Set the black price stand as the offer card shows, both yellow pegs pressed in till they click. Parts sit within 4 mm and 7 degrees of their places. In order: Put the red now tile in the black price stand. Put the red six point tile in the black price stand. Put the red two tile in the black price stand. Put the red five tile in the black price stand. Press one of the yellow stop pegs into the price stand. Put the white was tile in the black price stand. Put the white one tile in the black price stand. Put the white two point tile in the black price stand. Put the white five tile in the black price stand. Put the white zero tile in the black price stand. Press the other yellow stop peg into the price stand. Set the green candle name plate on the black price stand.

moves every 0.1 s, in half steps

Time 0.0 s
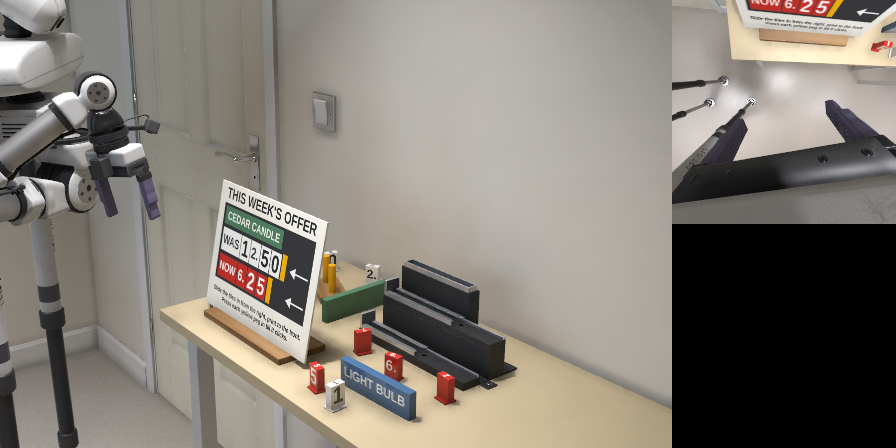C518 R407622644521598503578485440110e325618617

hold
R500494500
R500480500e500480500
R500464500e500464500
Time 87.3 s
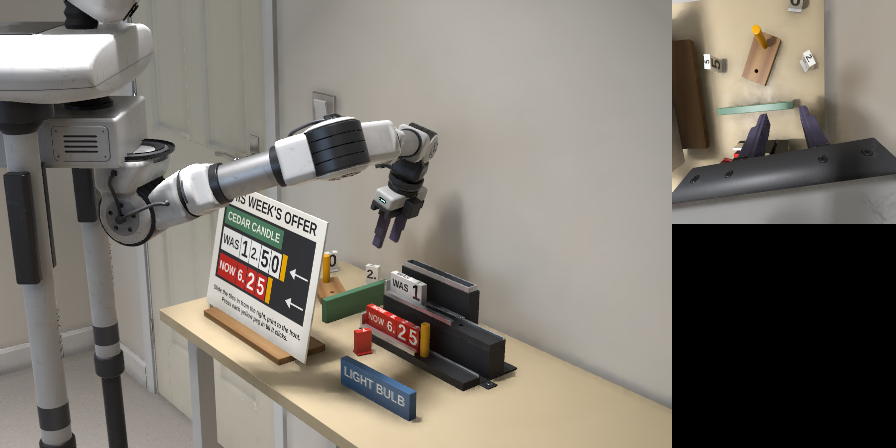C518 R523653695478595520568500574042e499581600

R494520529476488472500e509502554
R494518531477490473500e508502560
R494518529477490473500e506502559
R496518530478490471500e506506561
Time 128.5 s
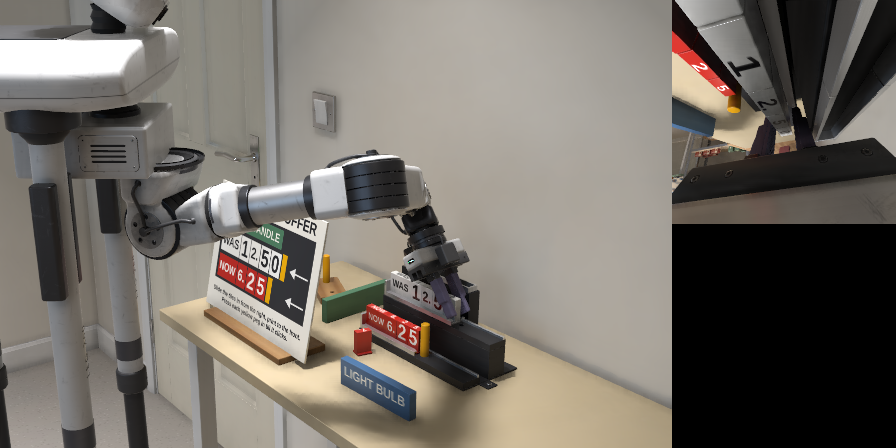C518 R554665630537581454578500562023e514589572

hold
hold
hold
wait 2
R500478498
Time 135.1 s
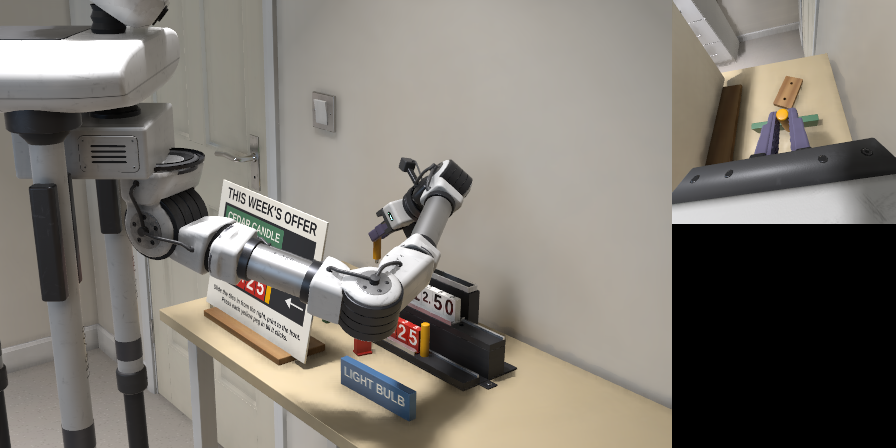C518 R520643678447563557573500568014e512633568

R559464419498504500500
R559468419
R560470417500504500500
R560472417500504500500
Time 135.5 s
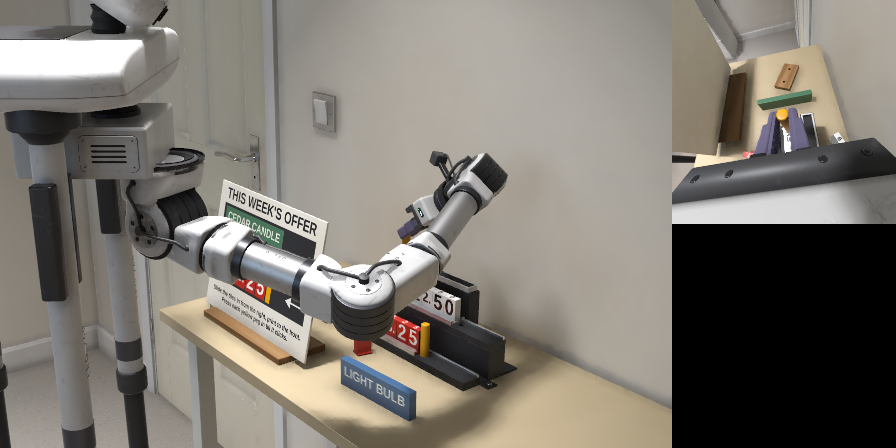C518 R533636660449563559575500566014e509629560

R560478417500504500500
R562482418500504500500
R562492416500504500500
R560502415
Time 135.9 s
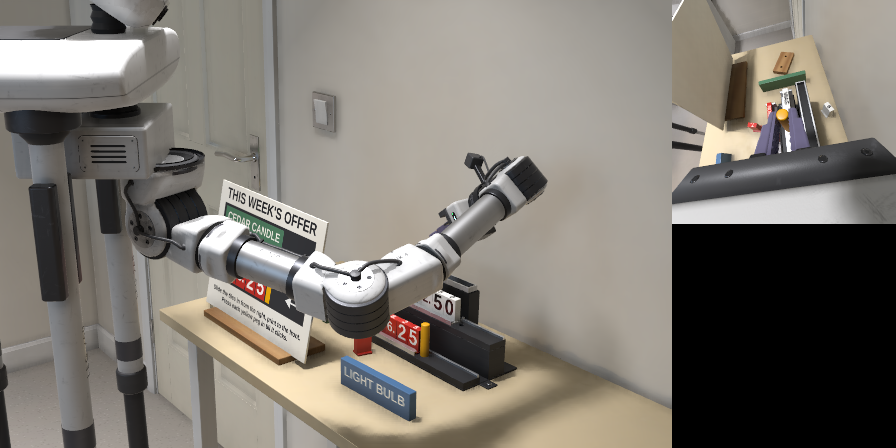C518 R546633641451562560577500563014e507626555

R557520419500504500500
R552542428e494492487
R535564452498504500500e490498485
R517576478e491520493
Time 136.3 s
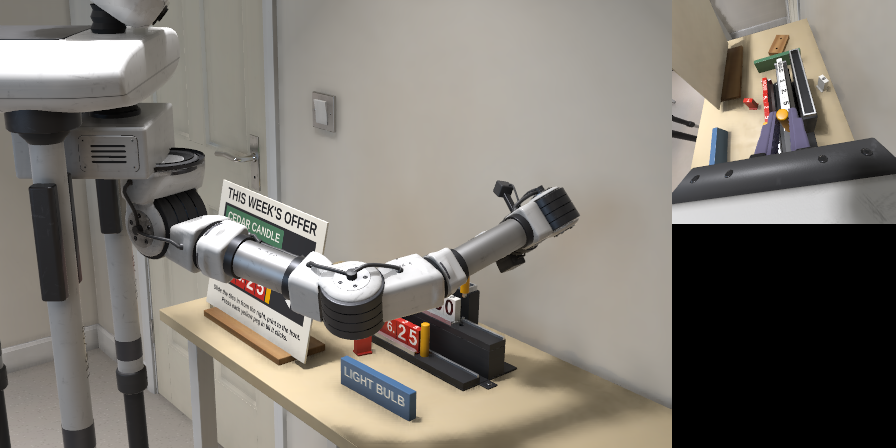C518 R556643628452563561579500561014e505625552

R503570496e492528497
R497552506
R495528505
hold
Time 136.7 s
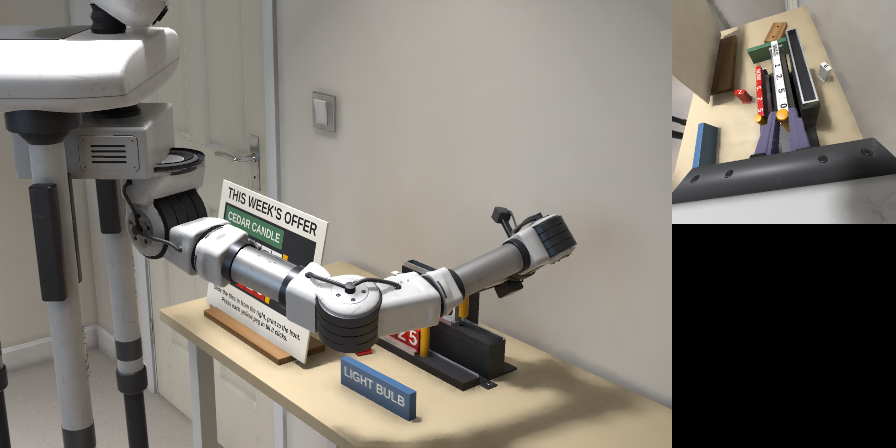C518 R555653628452563561579500561014e504630551

hold
hold
R497506504
R493512505500502498500
R496514503
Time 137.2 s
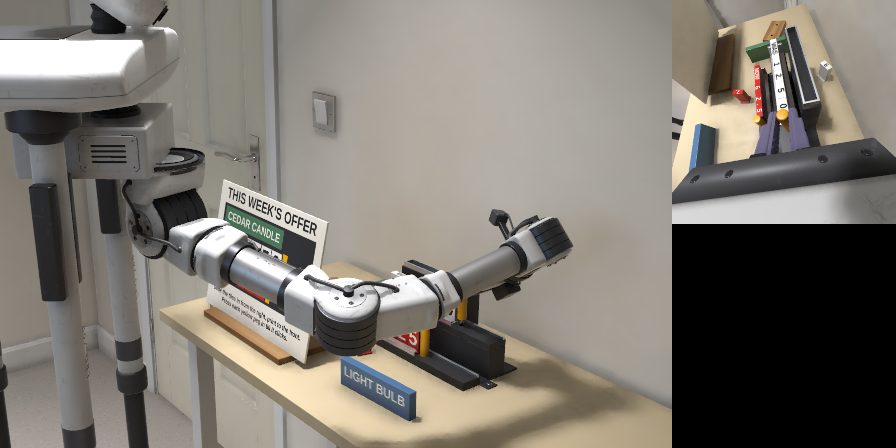C518 R555654629453563562579500561014e503631551

R498514500
R500516500
R500522500
R500528500
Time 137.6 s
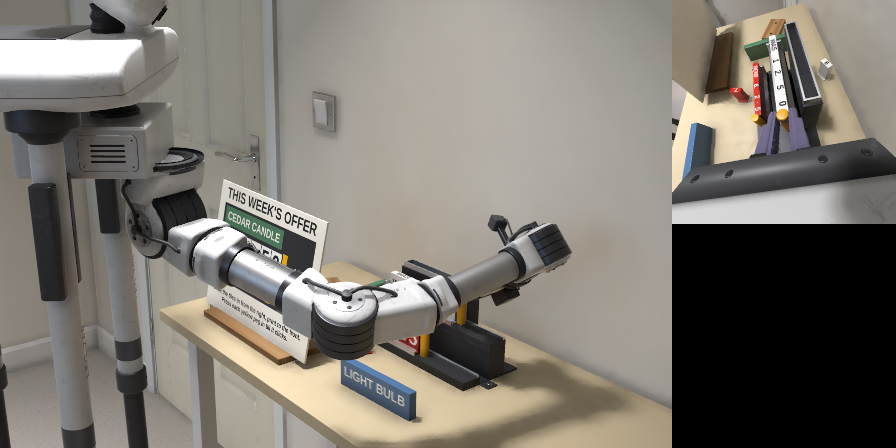C518 R555657629454563562580499561014e503633551

R500532502
R500526502
R500526502
hold
hold
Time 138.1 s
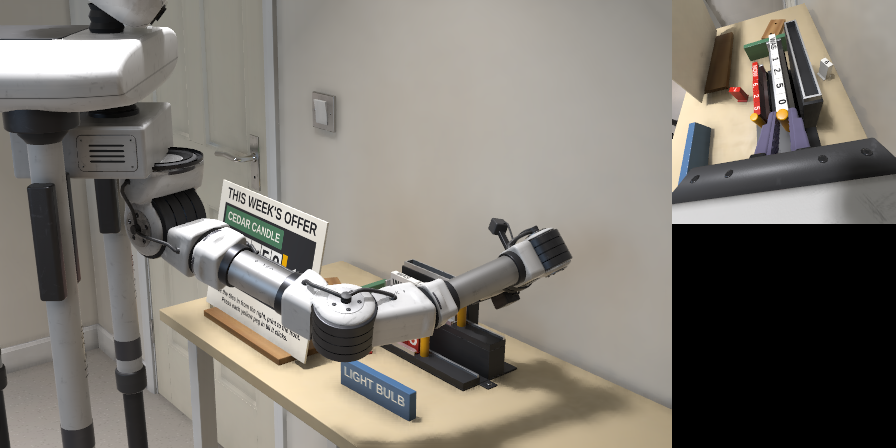C518 R555657629453562563580498561014e502634551

R500514502
R500504502496500499510
R500502502
hold
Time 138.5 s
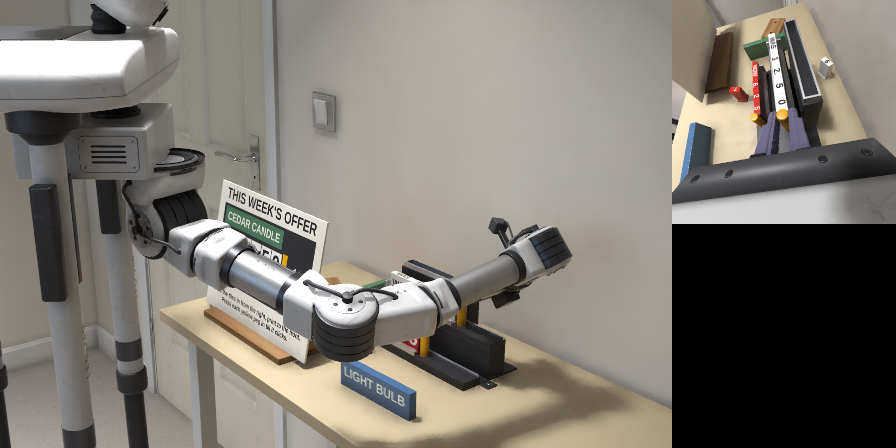C518 R555657629453563562580499561014e502633551

hold
hold
hold
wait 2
R500478500
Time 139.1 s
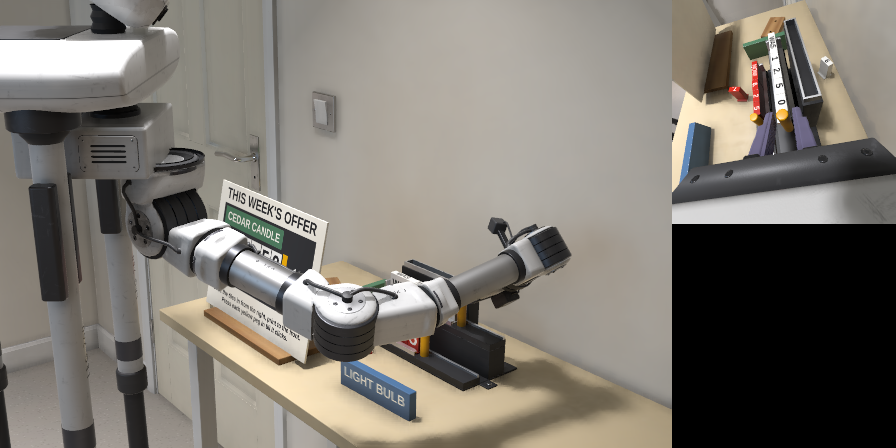C518 R555658629453563562580499561024e502633551

R498456502498500500520
R483450518496506497500
R469456538496512497500
R464470546493522495500
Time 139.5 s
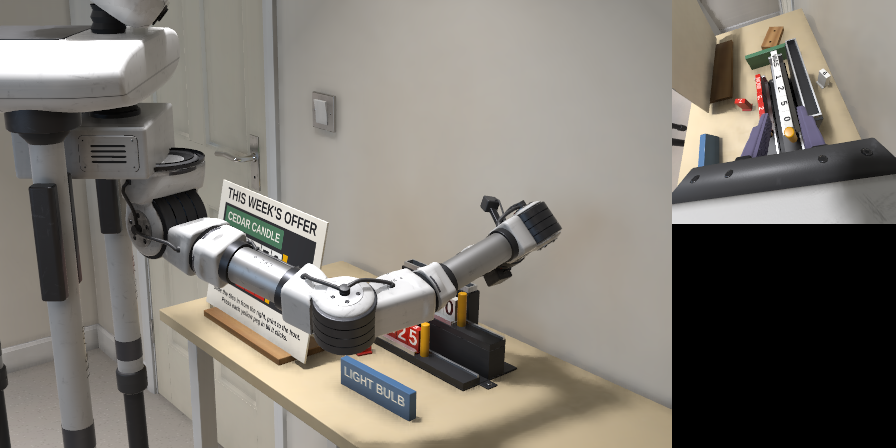C518 R552649632456565562581499558037e502629548

R466484546487530492500
R468494542485534494500
R468498540487536494500
R470498540487536494500
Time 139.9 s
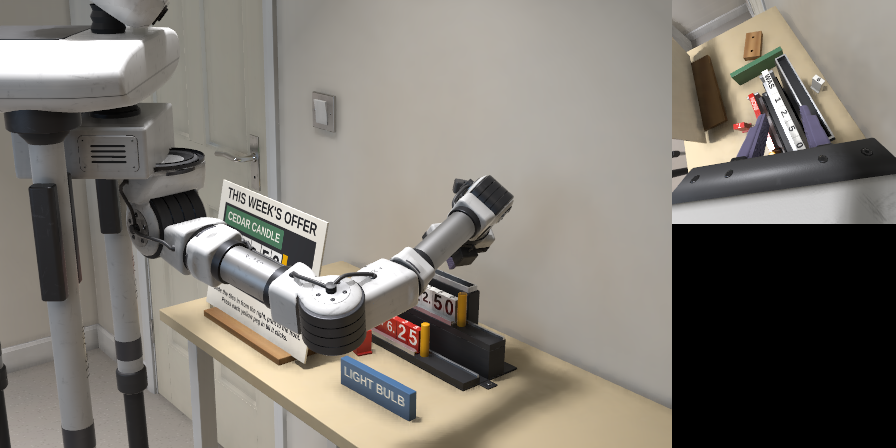C518 R544646643476573564594500535044e497626542

R471500538484534496500
R471500538484534498500
R471500538484536498500
R469502536484536498500
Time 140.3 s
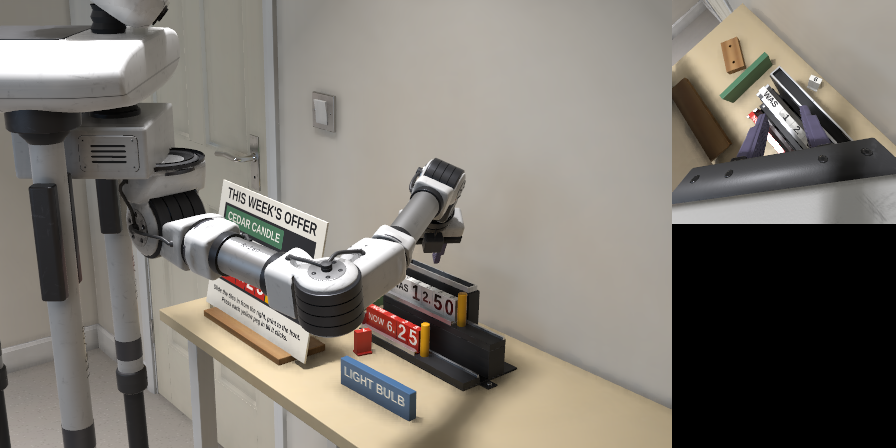C518 R537646652495581558600500509044e497617540

R467502536484534500500
R469502536484534502500
R469502536484534502500
R467504536484536502500
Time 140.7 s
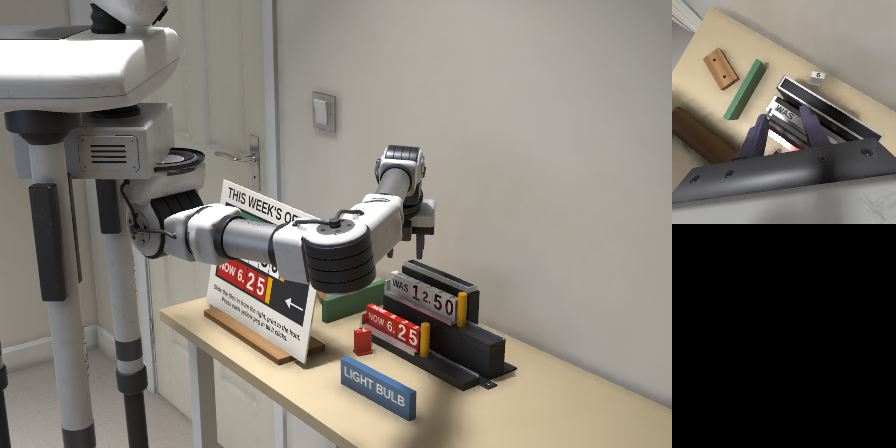C518 R530646660508588547599500483044e501604545

R467506536485536504500
R467506536485534506500
R467508534485534506500
R465510536485536506500
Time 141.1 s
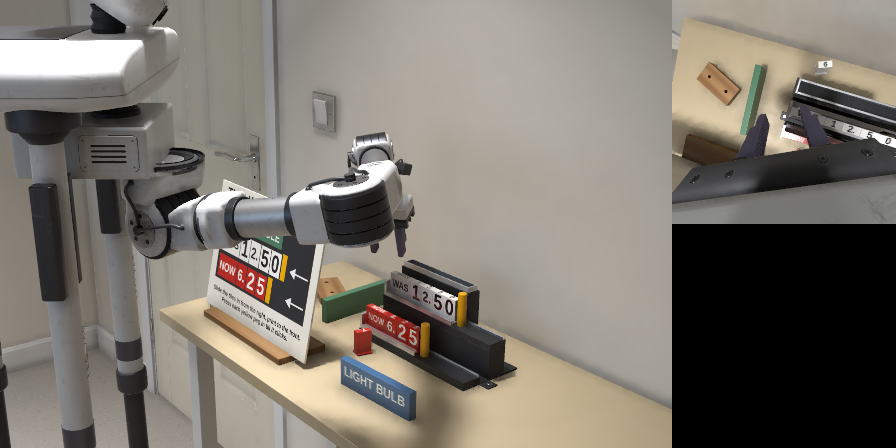C518 R523648667516593534591500458044e507592557

R465510536487536508500
R465512536487534510500
R465516536487534510500
R463522535488534511500
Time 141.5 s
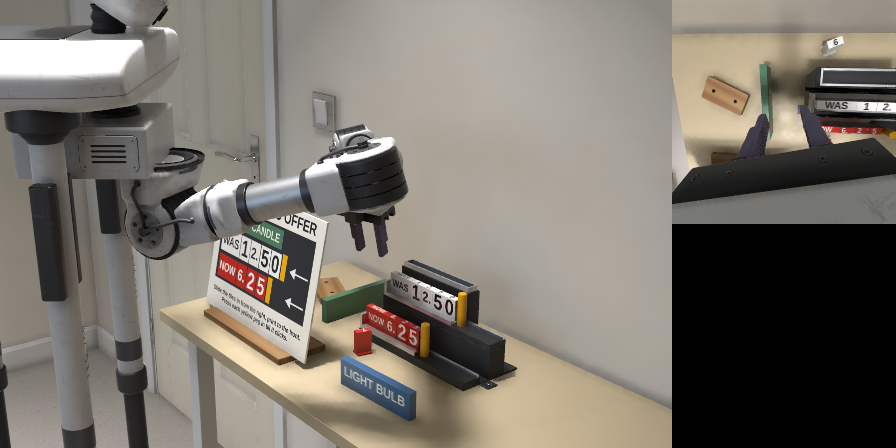C518 R515651675516597519576500436044e513584574

R461530537490532511500
R472538530493522507500
R483538522496510503500
R492524511498504502500
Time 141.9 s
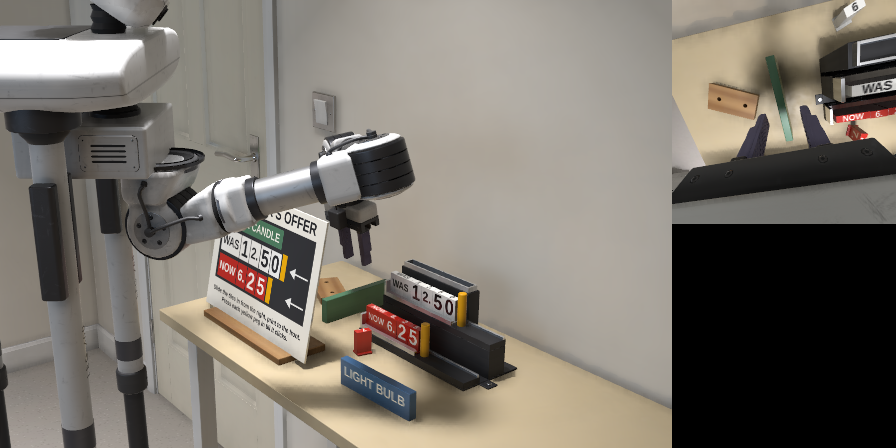C518 R508658682513598511565500424044e516585587

R498508502
hold
hold
R500526502
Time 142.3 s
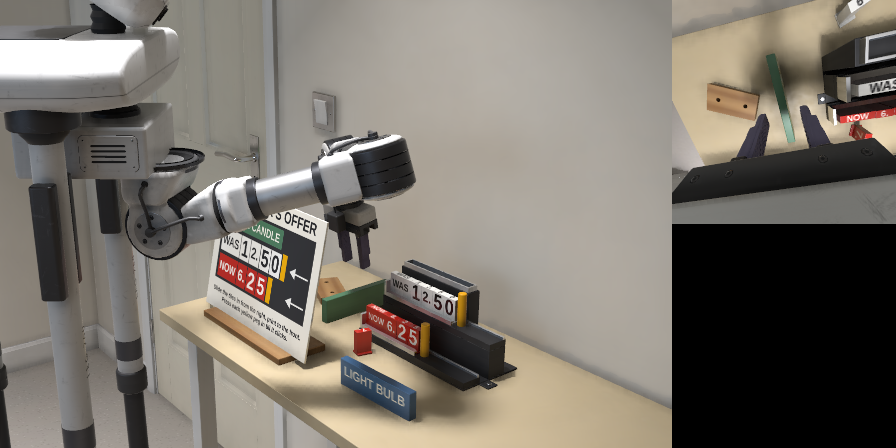C518 R508659682513599511564500423044e516585588

R501554506
R503568508
R505568507
R501564504
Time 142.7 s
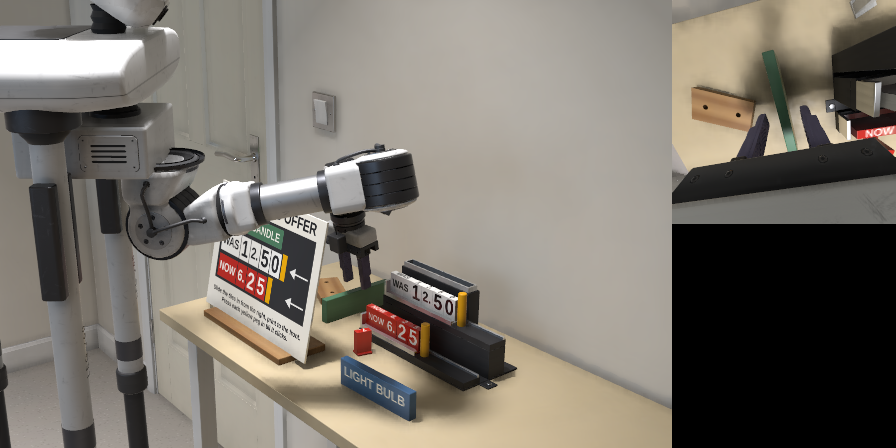C518 R509673684513599511564500423044e518592591

R502554502
R502538502
R502524502
R500512502
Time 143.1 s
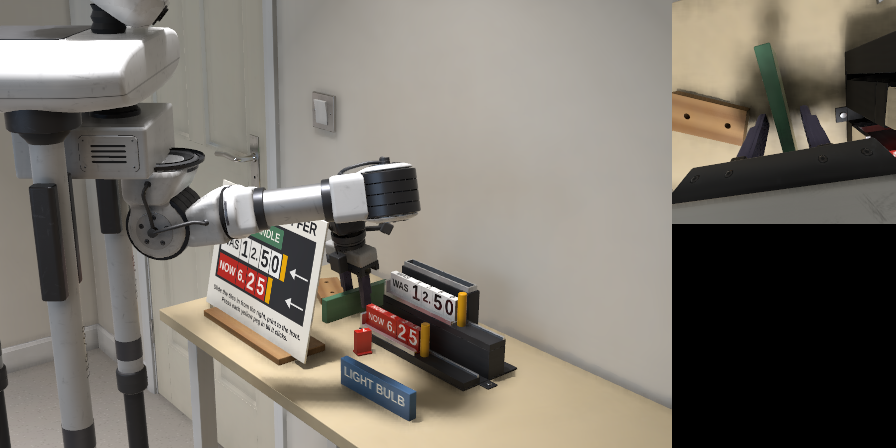C518 R509682684513599511564500423044e519597593

hold
hold
R500498498500500500460
R500498498500500500460
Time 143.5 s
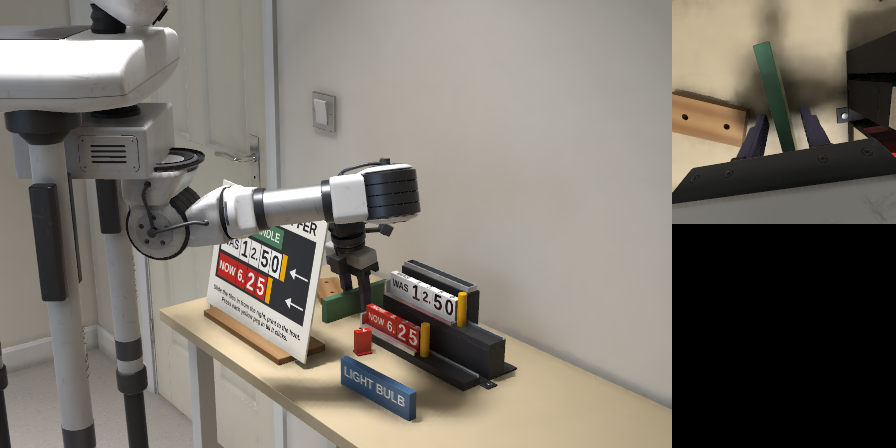C518 R509682684513599511564500423044e519597593

R500500500500500500460
R500500500500500500460
hold
R500500500
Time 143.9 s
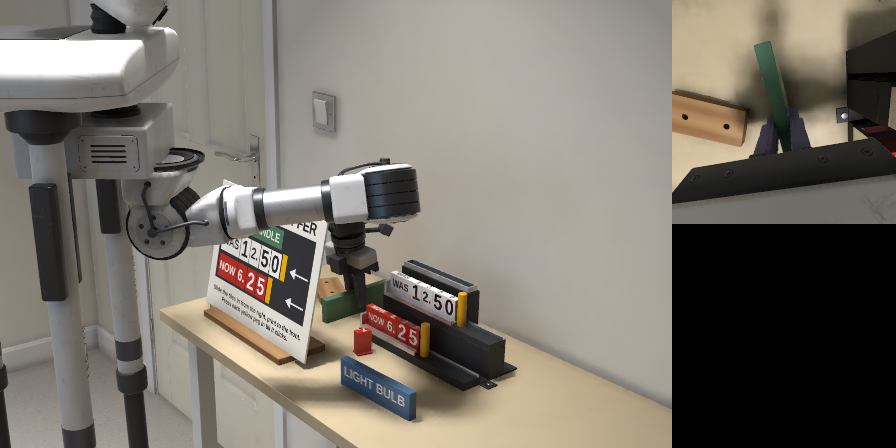C518 R509682684513599511564500423016e519597593

R500496500
R500480500
R502458500500498500500
R504438497500488500500
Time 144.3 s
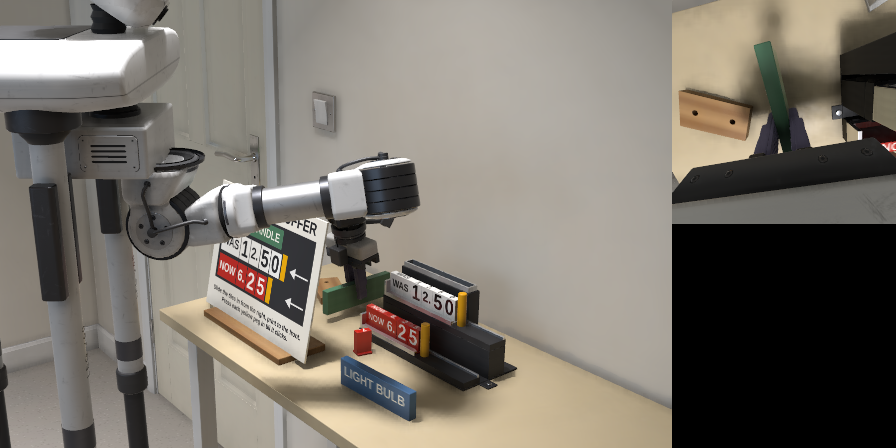C518 R509676684513599511566500424015e519595592

R510428489500478500500
R512434485500470500500
R514444484500466500500
R519450480500464500500
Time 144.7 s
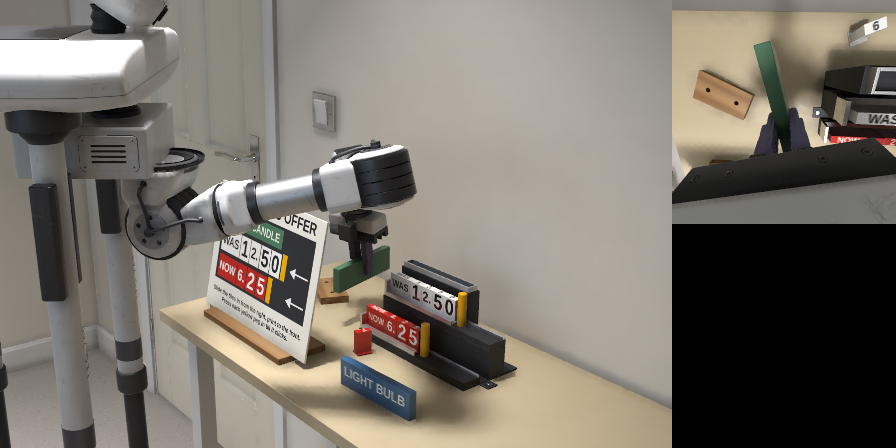C518 R512662681510598514581500442015e517588585

R521454477500462500500
R524458475500462500500
R526460471500464500500
R528462470500464502500
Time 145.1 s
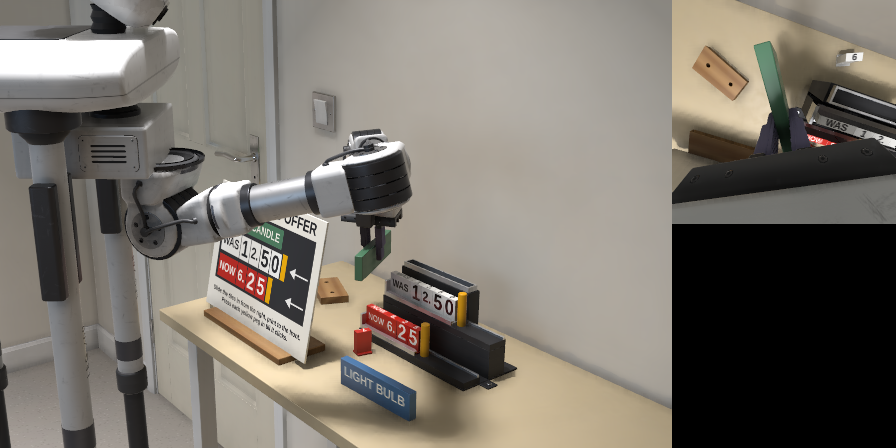C518 R518653675506598516594500467015e514587576

R528464470500464502500
R531468468500464500500
R533470466500462500500
R533472464500462500500
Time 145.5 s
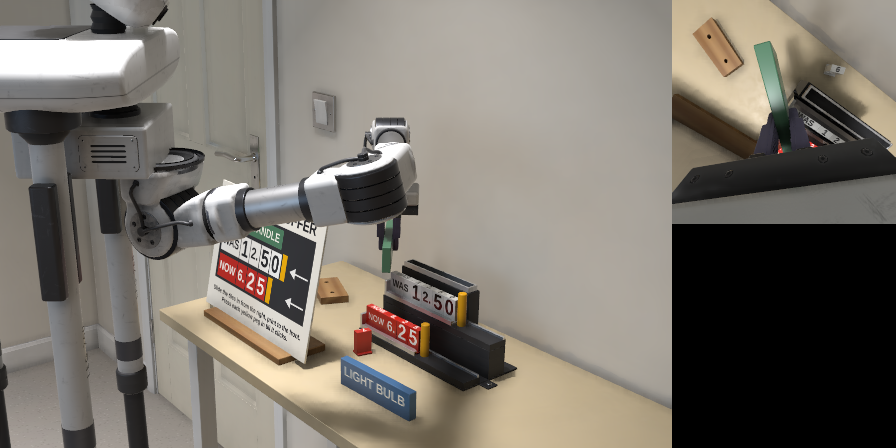C518 R524645668501598517600500495015e512589568

R533474464500464500500
R533478462500464500500
R533480462500462500500
R536484460500462500500
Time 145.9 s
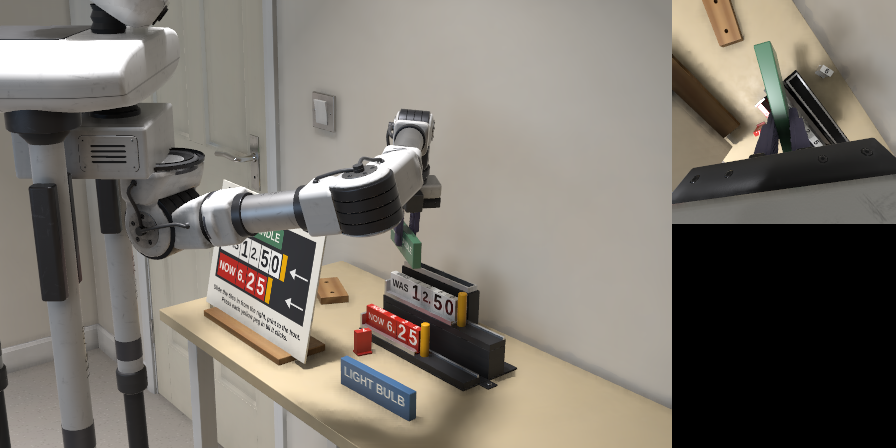C518 R532641659496598517597500523015e510591563

R538486461500464500500
R538490459500464500500
R538496459500464500500
R538506457500464500500
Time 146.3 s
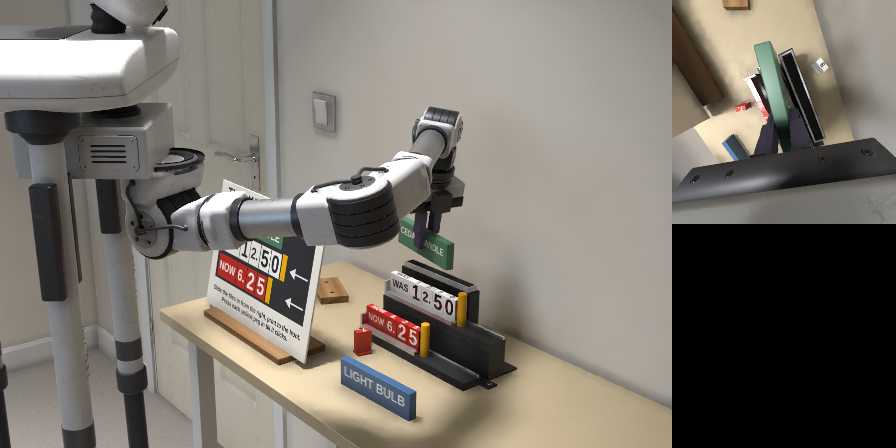C518 R540639650491598515587500548015e509594559

R538518457500468500500
R531530468500478500500
R519536480500488500500
R507524491
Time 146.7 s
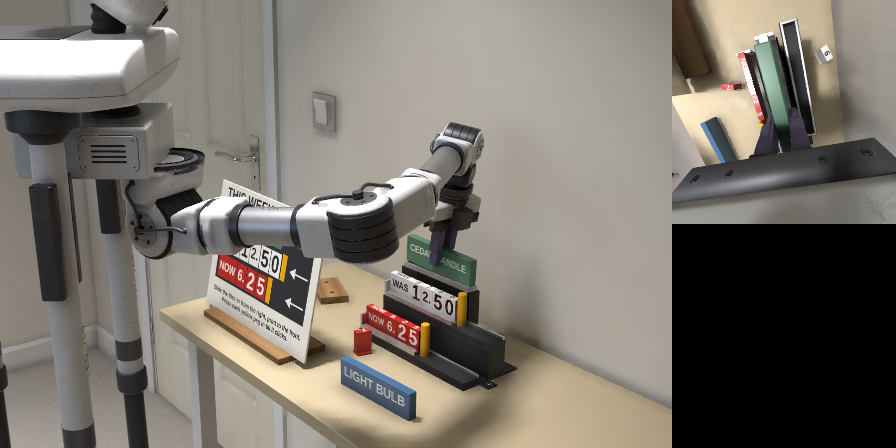C518 R546646644489598514579500561015e509599557

hold
hold
hold
hold
R504502519494500503500
